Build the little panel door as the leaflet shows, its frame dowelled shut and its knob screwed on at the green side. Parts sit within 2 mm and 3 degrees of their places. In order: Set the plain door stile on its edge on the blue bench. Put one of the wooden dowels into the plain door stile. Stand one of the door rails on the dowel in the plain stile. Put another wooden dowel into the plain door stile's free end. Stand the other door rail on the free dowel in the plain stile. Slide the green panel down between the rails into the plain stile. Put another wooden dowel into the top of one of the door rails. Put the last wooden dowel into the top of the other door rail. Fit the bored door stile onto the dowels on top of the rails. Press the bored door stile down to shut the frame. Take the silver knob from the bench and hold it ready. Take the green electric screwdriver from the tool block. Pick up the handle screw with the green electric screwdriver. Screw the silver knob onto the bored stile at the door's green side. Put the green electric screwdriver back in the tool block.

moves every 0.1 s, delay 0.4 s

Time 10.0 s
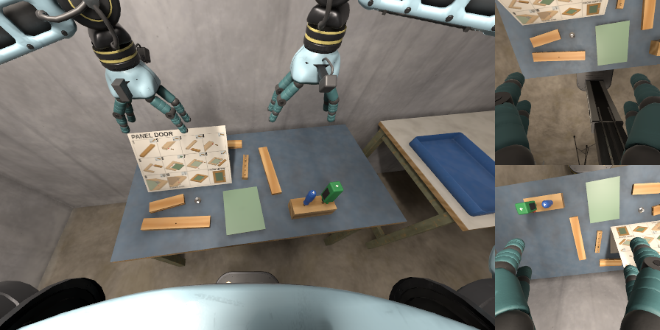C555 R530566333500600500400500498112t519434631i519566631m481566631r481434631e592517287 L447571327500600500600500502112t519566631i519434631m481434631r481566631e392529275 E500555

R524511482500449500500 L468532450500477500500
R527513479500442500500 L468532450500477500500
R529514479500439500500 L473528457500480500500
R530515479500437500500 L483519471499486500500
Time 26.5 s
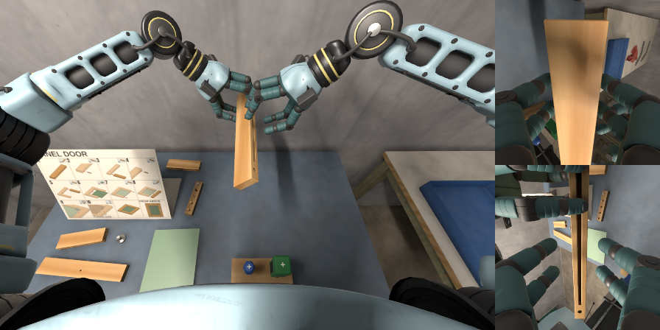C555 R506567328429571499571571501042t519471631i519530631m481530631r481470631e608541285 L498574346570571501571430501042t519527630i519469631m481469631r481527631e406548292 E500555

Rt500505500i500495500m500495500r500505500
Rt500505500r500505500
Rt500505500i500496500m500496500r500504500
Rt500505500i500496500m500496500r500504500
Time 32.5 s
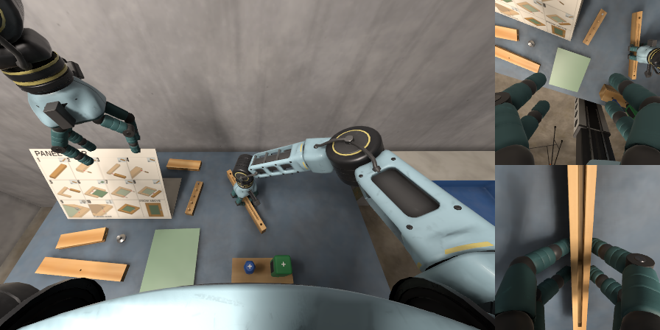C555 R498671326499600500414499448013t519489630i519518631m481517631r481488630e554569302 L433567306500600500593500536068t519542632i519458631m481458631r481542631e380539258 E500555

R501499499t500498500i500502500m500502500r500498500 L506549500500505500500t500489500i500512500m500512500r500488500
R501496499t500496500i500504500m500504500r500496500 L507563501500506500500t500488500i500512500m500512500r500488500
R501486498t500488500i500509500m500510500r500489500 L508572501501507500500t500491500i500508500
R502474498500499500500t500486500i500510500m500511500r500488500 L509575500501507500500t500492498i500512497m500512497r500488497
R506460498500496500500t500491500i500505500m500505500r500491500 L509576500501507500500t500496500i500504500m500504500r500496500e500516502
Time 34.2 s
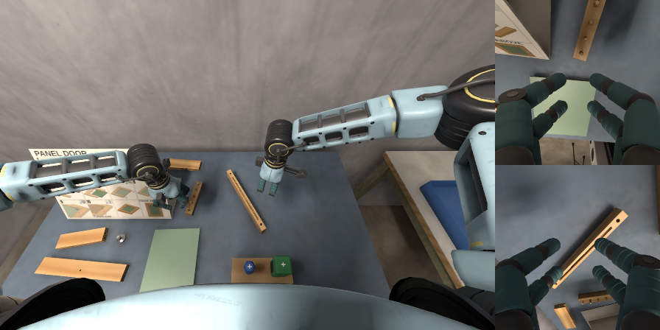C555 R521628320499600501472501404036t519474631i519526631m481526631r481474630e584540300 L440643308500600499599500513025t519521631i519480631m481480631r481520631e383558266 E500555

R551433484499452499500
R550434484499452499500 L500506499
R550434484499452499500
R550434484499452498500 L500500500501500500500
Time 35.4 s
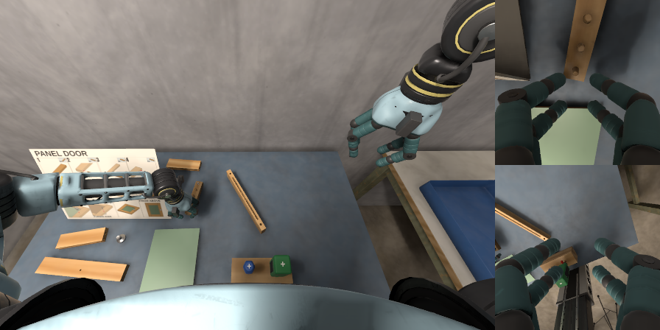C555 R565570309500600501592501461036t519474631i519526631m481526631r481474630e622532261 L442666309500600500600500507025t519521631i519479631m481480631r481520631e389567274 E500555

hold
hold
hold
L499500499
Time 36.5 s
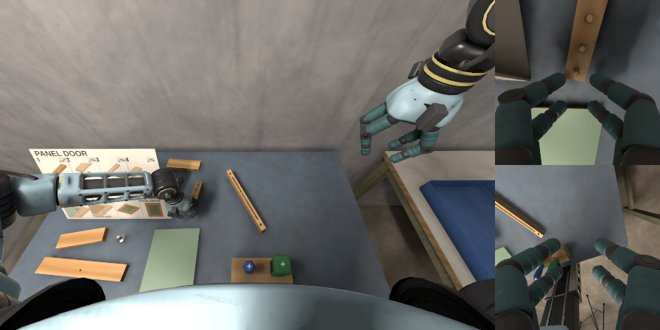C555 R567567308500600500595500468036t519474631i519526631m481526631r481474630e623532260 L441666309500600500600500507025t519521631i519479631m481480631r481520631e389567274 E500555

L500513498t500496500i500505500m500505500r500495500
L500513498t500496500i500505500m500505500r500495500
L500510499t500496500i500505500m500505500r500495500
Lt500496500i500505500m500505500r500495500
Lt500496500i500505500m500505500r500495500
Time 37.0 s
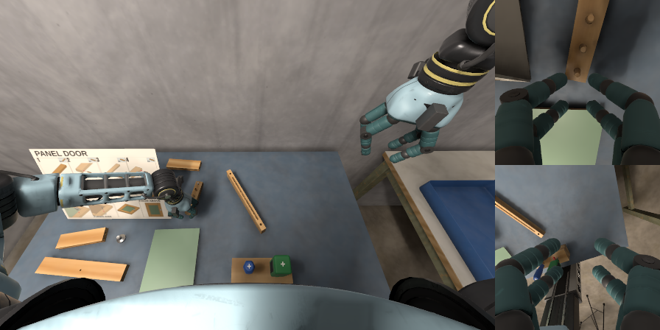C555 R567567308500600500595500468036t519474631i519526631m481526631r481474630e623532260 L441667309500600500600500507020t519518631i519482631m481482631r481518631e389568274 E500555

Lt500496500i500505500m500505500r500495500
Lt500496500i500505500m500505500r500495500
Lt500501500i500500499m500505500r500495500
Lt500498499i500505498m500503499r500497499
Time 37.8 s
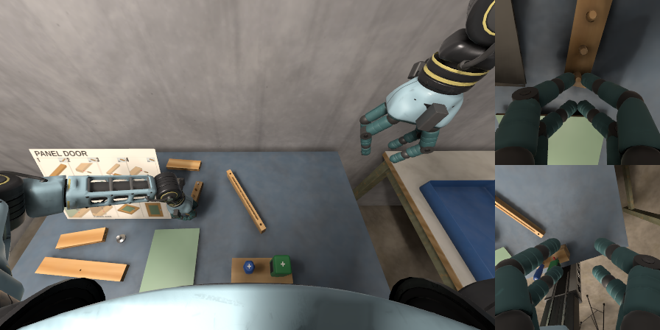C555 R567567308500600500595500468036t519474631i519526631m481526631r481474630e623533260 L441671309500600500600500507005t519511631i519490632m481493631r481507631e390570275 E500555

hold
L500497499
L503485498500501500500
L510471497500502500500t500493498i500512495m500510495r500490495
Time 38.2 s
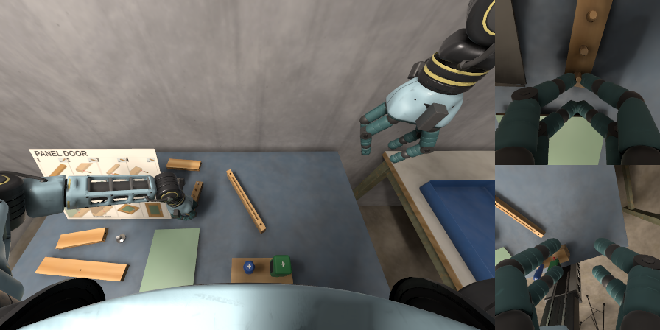C555 R567567308500600500595500468036t519474631i519526631m481526631r481474630e623532260 L441671309500600500600500507002t519510630i519492631m481494630r481506630e390570275 E500555

L530467492500507500500t500496499i500508497m500506497r500494497
L551470488500511500500i500507498m500505498r500495498
L568477483500515500500t500495498i500509497m500507497r500493497e532504532
L578482482500517500500t500494498i500510496e542507538
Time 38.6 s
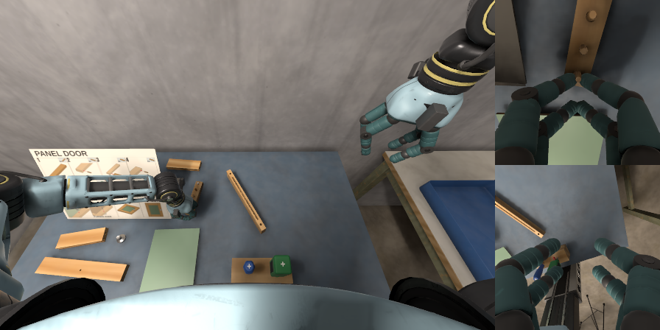C555 R567567308500600500595500468036t519474631i519526631m481526631r481474630e623532260 L442670309500600500600500507002t519510630i519492631m481494630r481506630e390569274 E500555

L581485481500517500500r500492496e552509540
L582486480500518500500
L582486480500518500500
L581486479500518499500
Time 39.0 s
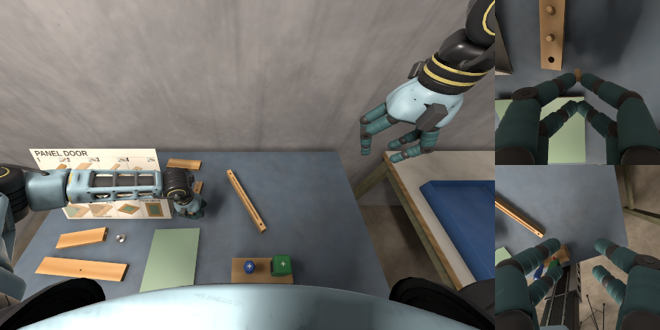C555 R567567308500600500595500468036t519474631i519526631m481526631r481474630e623532260 L454660306500600500600500498003t519510631i519491631m481494631r481506631e393568279 E500555

L581486479500517499500
L578488480500517499500t500494497i500511495m500508496
L565498483500514499500t500493497m500509496r500491496
L547509487500510499500i500513494m500510495r500490495
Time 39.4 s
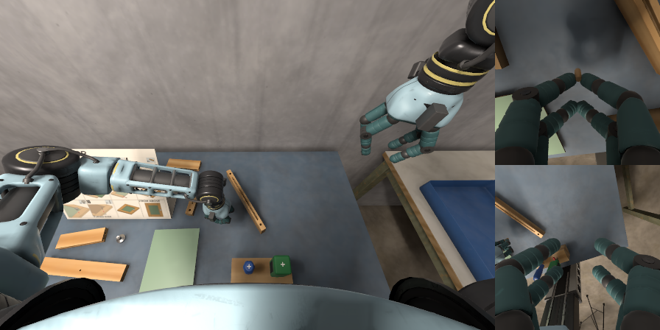C555 R567567308500600500595500468036t519474631i519526631m481526631r481474630e622532260 L479656301499600500598501478003t519510631i519491631m481494631r481506630e410571291 E500555

L527512492500506499500t500492496i500514493m500512494r500488494
Li500515493
Lt500491496
Lt500494498i500510495m500508496r500492496
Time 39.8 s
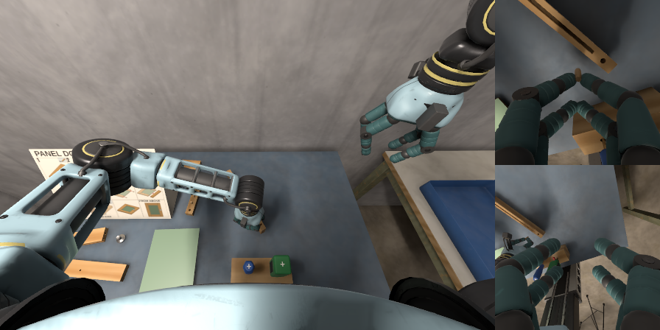C555 R567567308500600500595500468036t519474631i519526631m481526631r481474630e622532260 L504653296499600500592501461002t519510631i519491631m481494630r481506630e431574298 E500555

Lt500497499i500506497m500504498r500496498
hold
hold
Lt500497499i500505498m500506497r500494497
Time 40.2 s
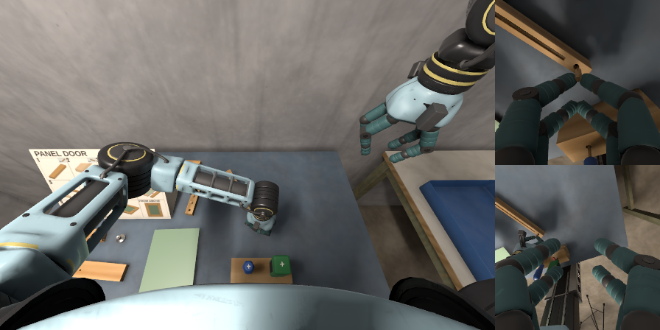C555 R567567308500600500595500468036t519474631i519526631m481526631r481474630e622532260 L511656294500600500590500456002t519510630i519492631m481494630r481506630e438577297 E500555

Lt500498502i500501502m500502501r500498501
hold
Lt500497501
Lt500497498i500504498m500505498r500495498
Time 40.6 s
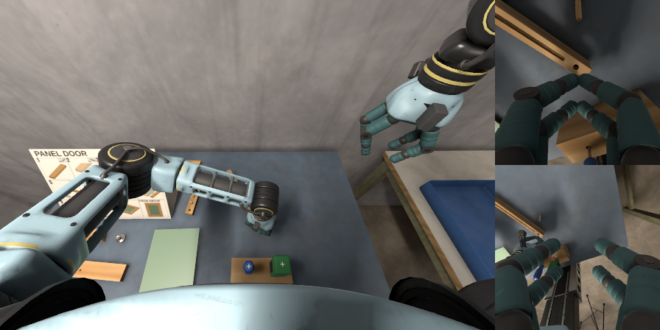C555 R567567308500600500595500468036t519474631i519526631m481526631r481474630e622532260 L511656294500600500590500456000t519508630i519495629m481494630r481506630e438577297 E500555

Lt500495497i500508496m500509496r500491496
Lt500495498i500507497m500508497r500492497
hold
hold
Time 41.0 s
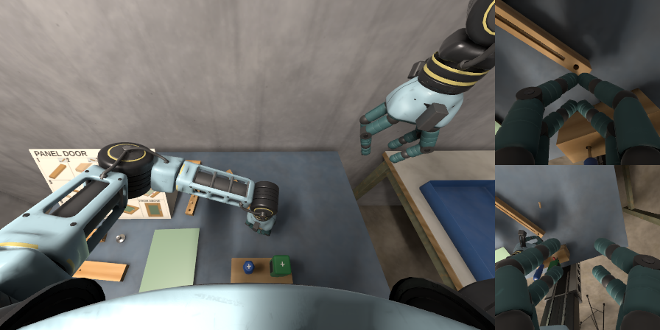C555 R567567308500600500595500468036t519474631i519526631m481526631r481474630e622532260 L511656294500600500590500456000t519507632i519494632m481493632r481507632e438577297 E500555

Rt500497501i500503501m500503501r500497501 Lt500496499m500507497r500493497
Rt500486503i500514503m500514503r500485503 Lt500497498
Rt500472503i500528503m500528503r500471503 Li500506497m500506497r500494497
Rt500469500i500535499m500535499r500465500
Rt500474497i500529497m500529497r500472497
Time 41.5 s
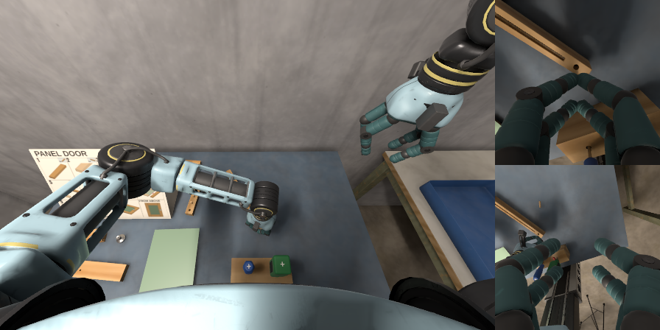C555 R567567308500600500595500468036t519474631i519526631m481526631r481474630e622532260 L511656294500600500590500456000t519506631i519494631m481494632r481506632e438577297 E500555

Rt500485497r500483497
Ri500508498 Lt500497499i500505498
Lm500505497r500495497
Rt500501500i500498500m500498500r500502500
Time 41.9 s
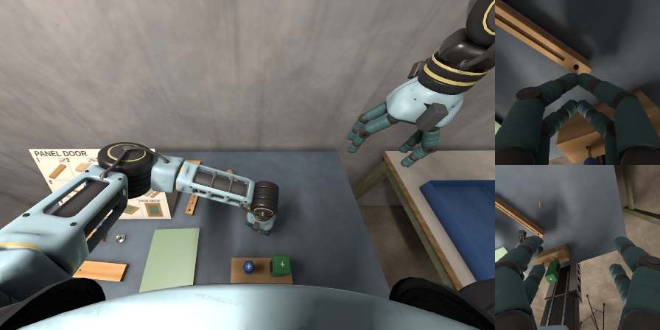C555 R567567308500600500595500468093t519445634i519554634m481554634r481446634e622532260 L511656294500600500590500456000t519507631i519494631m481494632r481506632e438577297 E500555

R495510501t500512500i500488500m500488500r500512500 L499490499t500500499i500502498m500502498r500498498
R489524504500501500500 L499478499t500506499i500494499m500495499r500505499
R481543508t500511500i500489500m500489500r500511500 L496465500t500512500i500487500m500488500r500512500
R474557511500501500500t500511499i500490499m500489499r500511499 L491456501t500512500i500487500m500487500r500513500
R470568513500502500500t500511497i500490499m500489498r500511498 L478450503t500507501i500490501
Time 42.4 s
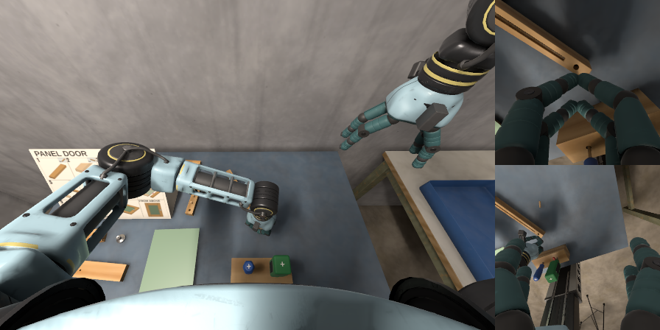C555 R567567308500600500595500468112t519435631i519565631m481565631r481435631e622532260 L511656294500600500590500456000t519507631i519494631m481494631r481506631e438577297 E500555

R468573514t500511492i500489495m500489493r500511494e485506532 L463447505i500496500m500495500r500505500
R467575514501502500500t500516484i500488488m500486486r500514486e483508535 L451446506500499500500m500499500r500501500
R467575514t500515484i500483483m500484483r500516483e479510538 L444445507500498500500
R467576514501502501500t500512487i500486484m500486485r500514485e474513541 L442445508500495501500
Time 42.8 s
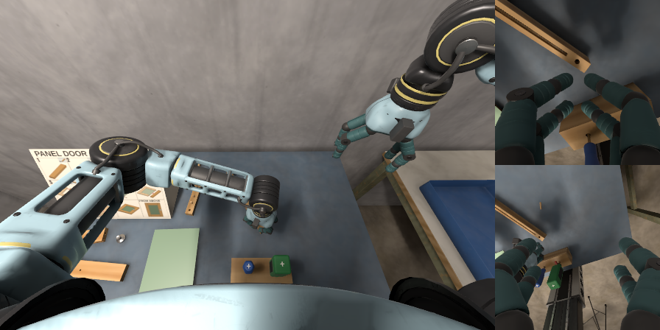C555 R562578311501600499594499467087t519449631i519552632m481552631r481448631e621534264 L510647294500600500590500456015t519517631i519485631m481485631r481515631e436573299 E500555

R468576514501502501500t500509491i500489488m500490489r500510489 L441445508499491501500t500499500
R468576514501502501500t500508495i500492492m500491493r500509493 L441445508499487501500i500501500m500501500r500499500
R468576515502502501500t500509498i500492496m500491497r500508496 L441445508499483501500
R468576515502502501500t500505500i500491498m500491499r500509499 L441445508499479501500
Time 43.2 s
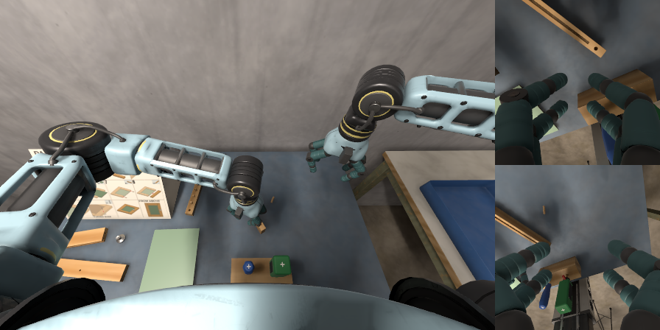C555 R553601315501600499593499465053t519468617i519537622m481535620r481465621e615536274 L498630296501600501590500457022t519519631i519481631m481481631r481519631e422563298 E500555

R468577514t500504500i500497499m500495499r500506499 L441445508499477501500
R468576514501502501500t500501499i500499499m500499499r500501499e455539530 L441444508499476501500
R468576514t500504498i500495497m500495497r500505497 L442444508500475501500
R472572513502502501500t500501500i500499500m500499500r500501500 L442444508500475501500
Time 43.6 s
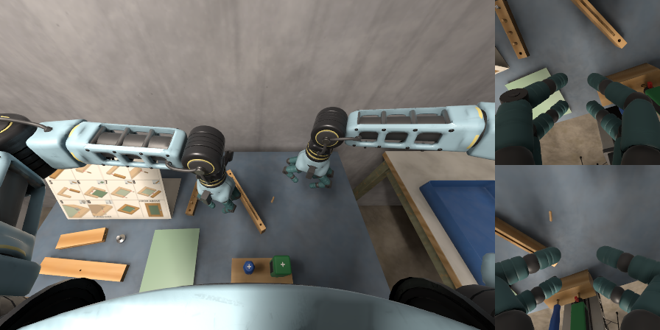C555 R543625320501600499593499462029t519479609i519524610m481523610r481477610e606542287 L480613299501600501595499468020t519518631i519482631m481481631r481519631e403554290 E500555

R478567510t500503499i500495498m500495498r500506498 L442445508500475501500
R486558506t500499501i500499501m500501501r500500501 L442445508499475501500
R493548503m500501501r500499501 L443445508499475501500
R497534501 L449450507499478500500
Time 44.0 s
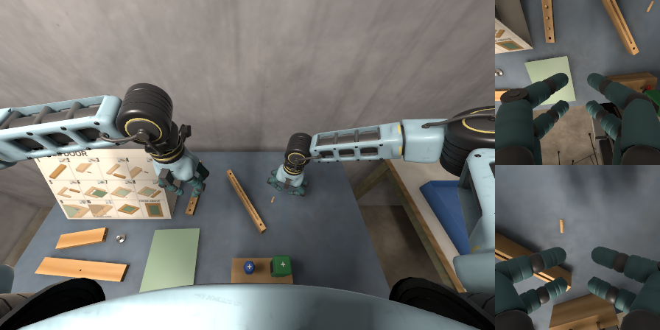C555 R534649325501600498592499461021t519483608i519520609m481518608r481482608e592554297 L462596301501600500600499492020t519518631i519482631m481482631r481518631e389547277 E500555

R499519500501501500500 L457458505499481500500
L471471503500487501500
L484483501500492501500
L494492500
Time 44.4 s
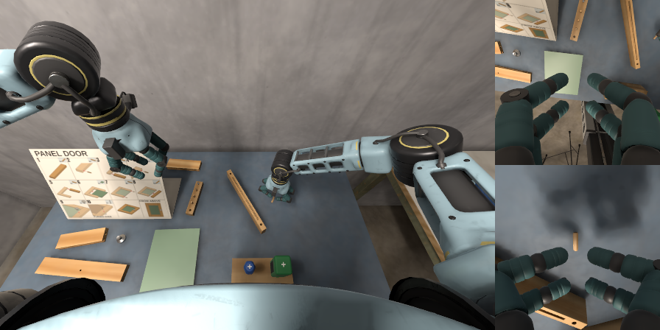C555 R528668328500600499591499460017t519484609i519517608m481516608r481484608e582566300 L444579304501600501598499519020t519518631i519482631m481482631r481518631e381543264 E500555

hold
R501500499
hold
hold
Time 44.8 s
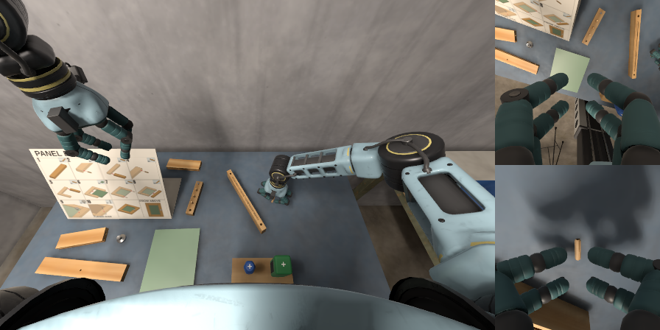C555 R527673328500600500591500459018t519483609i519517609m481517609r481483609e580569299 L433569305501600500594499535020t519518631i519482631m481482631r481518631e379542259 E500555

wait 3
R502499500 L502499499
hold
hold
R501500499
hold
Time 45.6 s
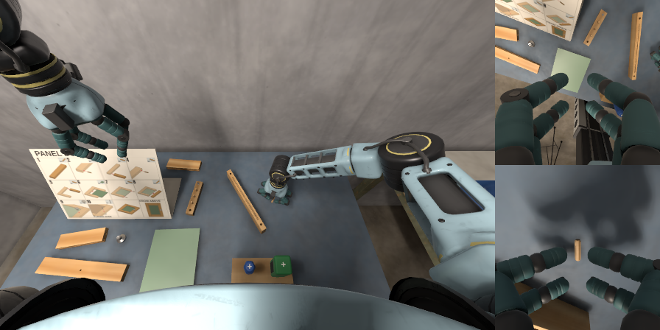C555 R527673328500600500591500459018t519483609i519517609m481517609r481483609e579570299 L432568305500600500593500536020t519518631i519482631m481482631r481518631e379542259 E500555

hold
R501506499
R501511500
R501516500500499500500
R500517500
R501516500
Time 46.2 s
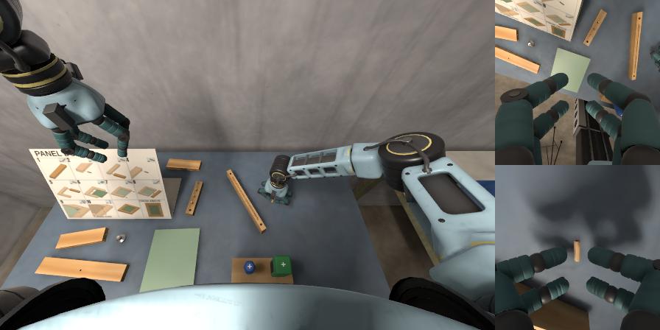C555 R528673328500600500591500459018t519483609i519517609m481517609r481483609e580570299 L432568306500600500593500536020t519518631i519482631m481482631r481518631e379542259 E500555

R501515499
hold
hold
hold
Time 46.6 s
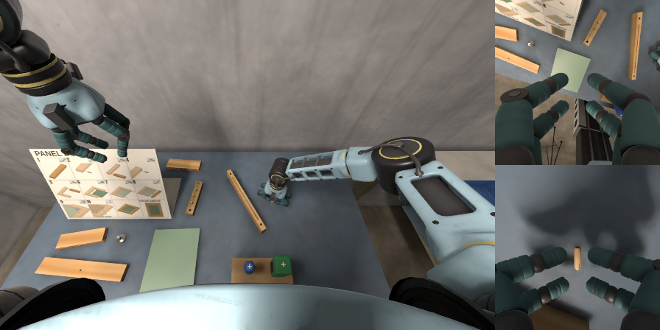C555 R528678328500600500591500459018t519483609i519517609m481517609r481483609e578572299 L432568306500600500593500536020t519518631i519482631m481482631r481518631e379542259 E500555

hold
hold
R501500499
hold
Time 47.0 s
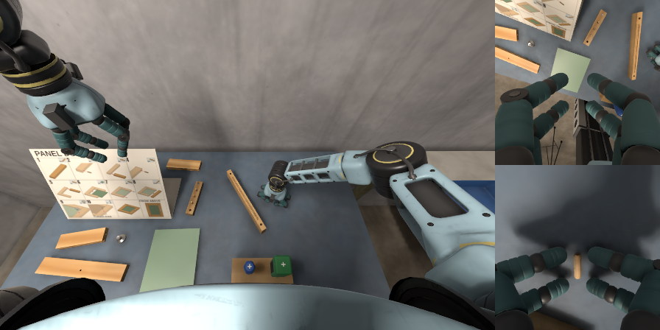C555 R528681328500600500592500460018t519483609i519517609m481517609r481483609e576575298 L432568306500600500593500536020t519518631i519482631m481482631r481518631e379542259 E500555

R501501499
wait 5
Rt500505500i500495500m500495500r500505500
hold
Rt500505500i500495500
Rt500505500i500495500m500495500r500505500
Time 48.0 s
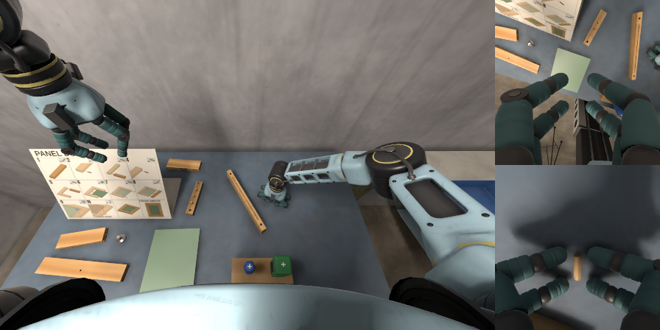C555 R528682328500600500591500460018t519483609i519517609m481517609r481483609e576575298 L432568306500600500593500536020t519518631i519482631m481482631r481518631e379542259 E500555

Rt500505500i500495500m500495500r500505500
Rt500505500i500495500m500495500r500505500
Rt500505500i500495500m500495500r500505500
R500500499t500504500i500495500m500495500r500505500
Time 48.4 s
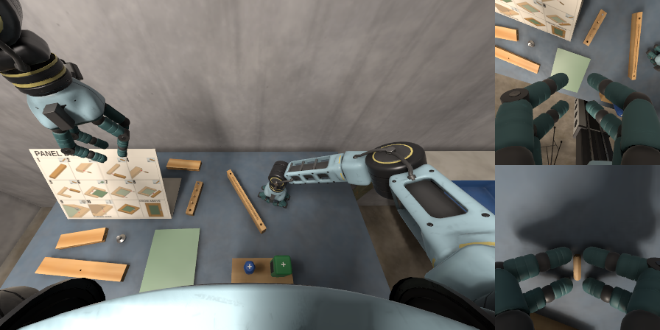C555 R528682328500600500591500460008t519488609i519512609m481512609r481488609e576575298 L432568306500600500593500536020t519518631i519482631m481482631r481518631e379542259 E500555

Rt500501499i500498499m500498499r500502499
Rt500502498i500496497m500497497r500503497
Rr500503497
hold
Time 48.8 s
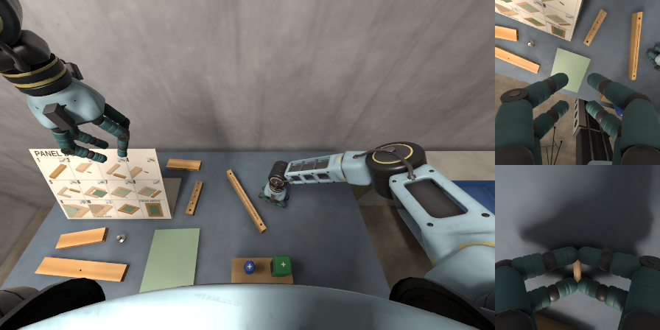C555 R528682328500600500591500460000t519494609i519507609m481507609r481493609e576575298 L432568306500600500593500536020t519518631i519482631m481482631r481518631e379542259 E500555

R501500499m500497498
Ri500498498m500498499r500502498
Rt500501499r500502499
hold
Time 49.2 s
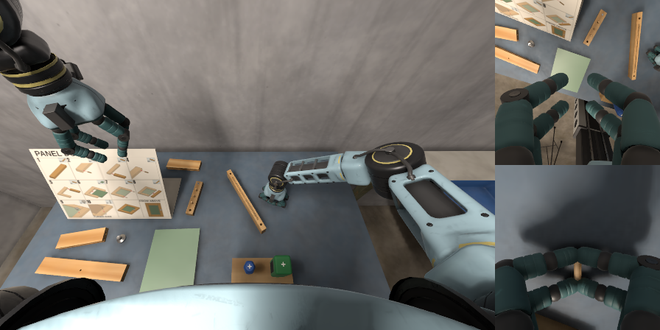C555 R528682328500600500591500460000t519494609i519506609m481506608r481494609e576575298 L432568306500600500593500536020t519518631i519482631m481482631r481518631e379542259 E500555

hold
Ri500498499
R501501499
hold
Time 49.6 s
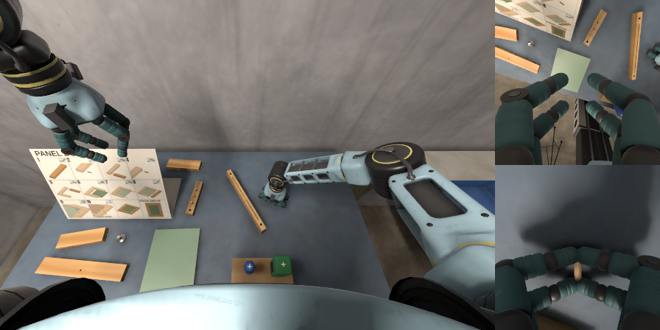C555 R528682328500600500591500460000t519494609i519506609m481506608r481494609e576575298 L432568306500600500593500536020t519518631i519482631m481482631r481518631e379542259 E500555

hold
hold
R501496499t500502499i500498498r500502498
R501492499i500497498m500498499r500503498
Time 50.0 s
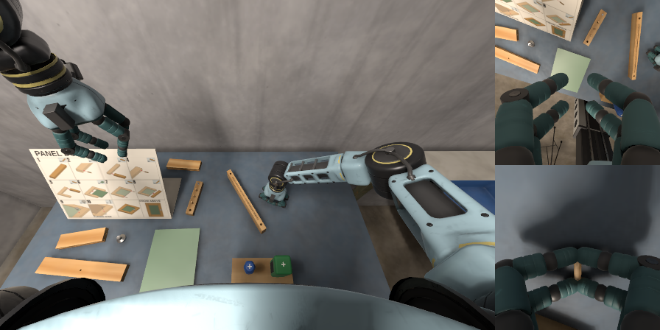C555 R528682328500600500591500460000t519494608i519506608m481506608r481494609e576575298 L432568306500600500593500536020t519518631i519482631m481482631r481518631e379542259 E500555

R501489500
R500487500
R500487499
R500486499
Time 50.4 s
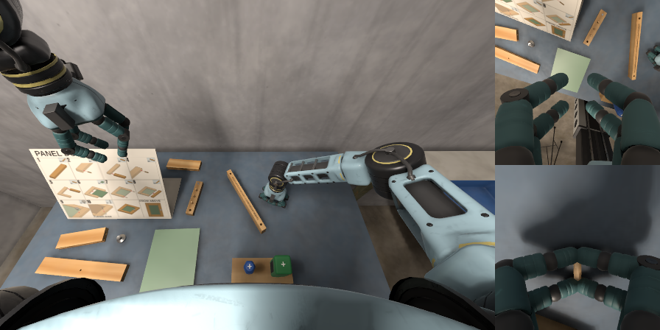C555 R528682328500600500591500460000t519494608i519506608m481506608r481494608e576575298 L432568306500600500593500536020t519518631i519482631m481482631r481518631e379542259 E500555

R501486499
R501487499
R501487499
R500488499
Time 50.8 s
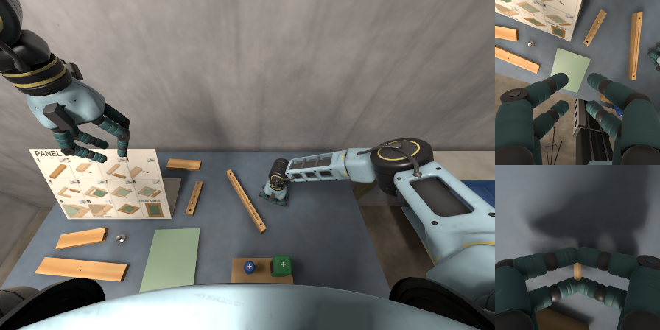C555 R528678329500600500591500460000t519495608i519506608m481506608r481494608e577573299 L432568306500600500593500536020t519518631i519482631m481482631r481518631e379542259 E500555

R500491499
hold
R501497499
hold
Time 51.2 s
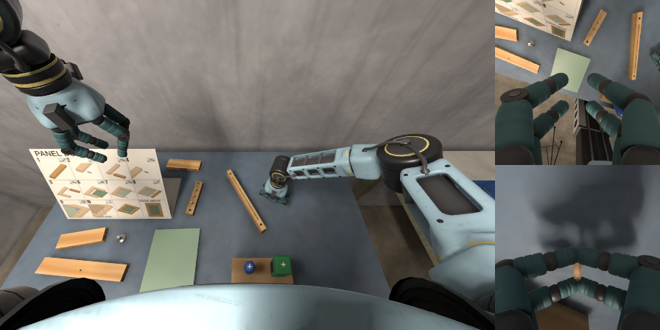C555 R528674329500600500591500460000t519495608i519506608m481506608r481494608e579571299 L432568306500600500593500536020t519518631i519482631m481482631r481518631e379542259 E500555

hold
hold
R499485499 L513502502498493494500
R497468498 L526504506496484488500
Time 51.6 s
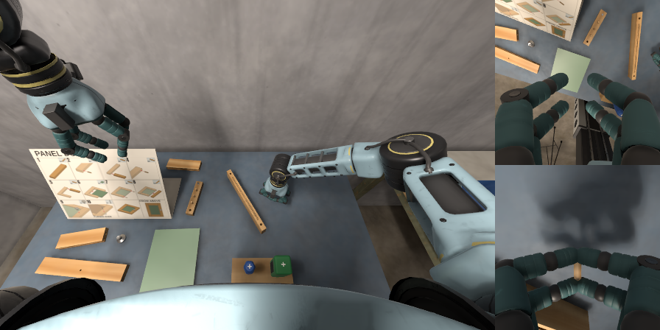C555 R528672328500600500591500460000t519495608i519506608m481506608r481494608e580569299 L432568306500600500593500536020t519518631i519482631m481482631r481518631e379542259 E500555

R491448497 L543507511493473479500
R485435496500501501500 L556510515491465473500
R481427495499503504500 L564511517488461469500
R479423494497506508500e515465498 L567512517485459467500
R479422493495512515500e525467492 L568512518481459467500
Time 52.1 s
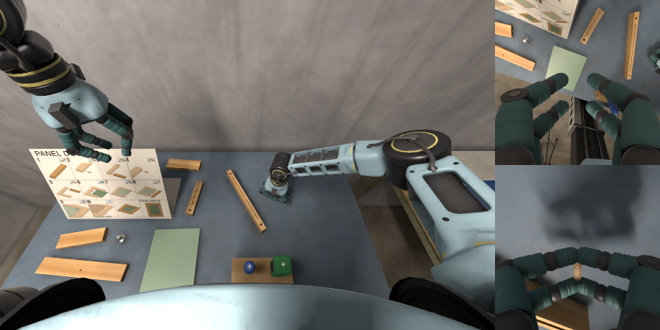C555 R527669328500600500591500460000t519495608i519506608m481506608r481494608e581567300 L435568306505600499591496542020t519518631i519482631m481482631r481518631e380542260 E500555

R480422493492518523500 L569512518478460466500e506513512
R481422493489525532500 L569512518476462467500
R481421494486530539500 L567512517475464467500
R482422494483532543500 L559511514477470471500
